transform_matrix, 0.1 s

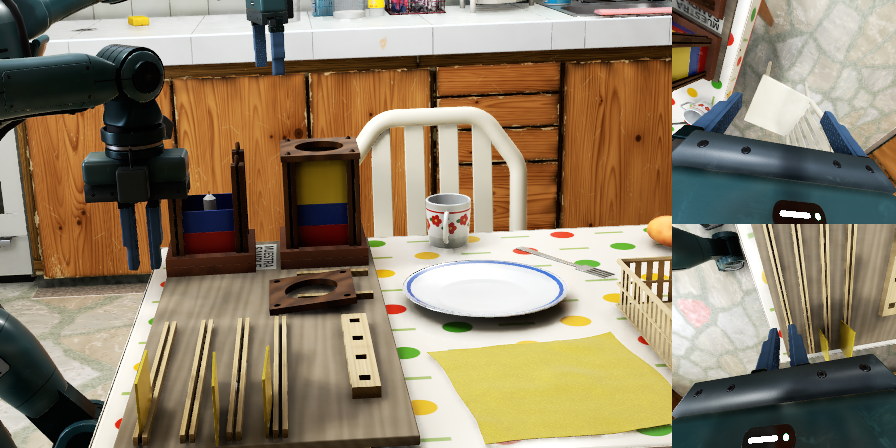R 345 -338 163, 0 1 -100, 100 0 0, 13. L 487 371 279, 1 0 -100, -26 97 0, 110. Base. Camera 515 -1469 532, 4 96 -29, 100 -5 -3
right matrix: 0.000 1.000 -0.001 0.345 1.000 0.000 0.007 -0.338 0.007 -0.001 -1.000 0.163; gripper: 0.013
left matrix: -0.965 -0.261 0.009 0.487 -0.261 0.965 -0.001 0.371 -0.008 -0.003 -1.000 0.279; gripper: 0.110
base: 0.000 0.000 0.000

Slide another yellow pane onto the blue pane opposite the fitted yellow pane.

right matrix: 0.009 1.000 -0.004 0.345 1.000 -0.009 -0.001 -0.399 -0.001 -0.004 -1.000 0.144
left matrix: -0.965 -0.261 0.009 0.487 -0.261 0.965 0.000 0.371 -0.009 -0.002 -1.000 0.279
